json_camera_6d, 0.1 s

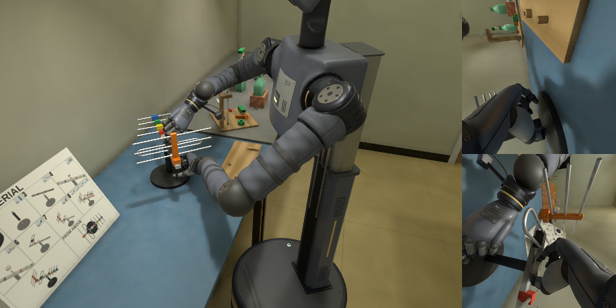R -235 -62 1204, -73 54 42, -8 54 -84, 14, tips 16 27 124, 16 67 125, 7 44 71, -10 40 63, -21 39 57. L -202 72 1287, -80 37 47, -21 55 -81, 33, tips 7 -17 124, 12 -85 125, 6 -44 70, -10 -40 62, -21 -39 56. Camera 792, 0 -84 -55
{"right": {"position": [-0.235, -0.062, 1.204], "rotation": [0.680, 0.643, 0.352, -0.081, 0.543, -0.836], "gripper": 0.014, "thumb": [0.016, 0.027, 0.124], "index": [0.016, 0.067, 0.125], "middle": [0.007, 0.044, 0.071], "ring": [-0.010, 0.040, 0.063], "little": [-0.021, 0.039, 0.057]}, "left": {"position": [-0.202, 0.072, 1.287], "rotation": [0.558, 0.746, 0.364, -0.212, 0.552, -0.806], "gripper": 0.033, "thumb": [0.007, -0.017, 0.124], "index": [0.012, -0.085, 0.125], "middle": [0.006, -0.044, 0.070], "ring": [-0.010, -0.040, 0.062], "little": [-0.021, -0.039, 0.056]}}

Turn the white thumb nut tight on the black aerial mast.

{"right": {"position": [-0.238, -0.062, 1.205], "rotation": [0.671, 0.683, 0.290, -0.190, 0.536, -0.822], "gripper": 0.000, "thumb": [0.020, 0.068, 0.105], "index": [0.023, 0.026, 0.104], "middle": [0.007, 0.044, 0.069], "ring": [-0.010, 0.040, 0.061], "little": [-0.020, 0.040, 0.056]}, "left": {"position": [-0.205, 0.087, 1.291], "rotation": [0.574, 0.745, 0.341, -0.206, 0.534, -0.820], "gripper": 0.018, "thumb": [0.015, -0.018, 0.125], "index": [0.016, -0.076, 0.125], "middle": [0.006, -0.044, 0.067], "ring": [-0.010, -0.040, 0.060], "little": [-0.020, -0.039, 0.054]}}
